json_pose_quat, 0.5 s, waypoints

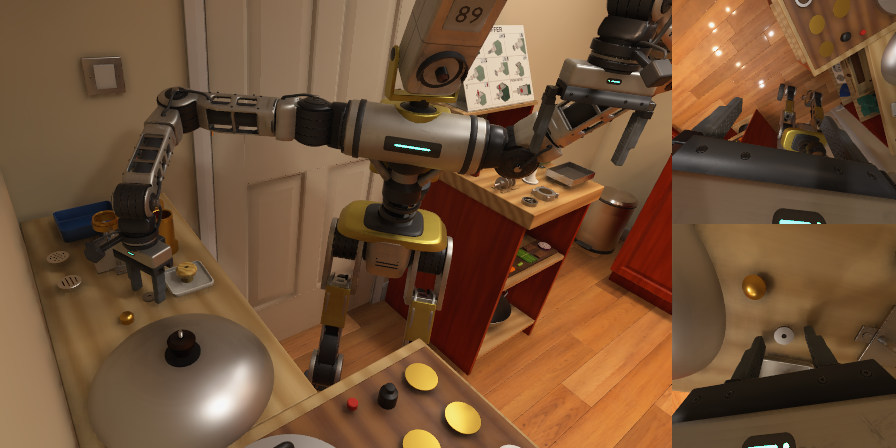R 367 -481 21, 0 0 -100, -34 -94 0, 55. L 335 226 431, 0 0 -100, 0 -100 0, 110. Base. Camera 1012 -55 656, -84 -8 -53, -16 98 10
{"right": {"position": [0.367, -0.481, 0.021], "rotation": [0.000, 0.985, -0.174, -0.001], "gripper": 0.055}, "left": {"position": [0.335, 0.226, 0.431], "rotation": [0.000, -1.000, -0.001, 0.000], "gripper": 0.110}, "base": [0.000, 0.000, 0.000]}

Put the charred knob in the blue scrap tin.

{"right": {"position": [0.380, -0.468, 0.118]}}
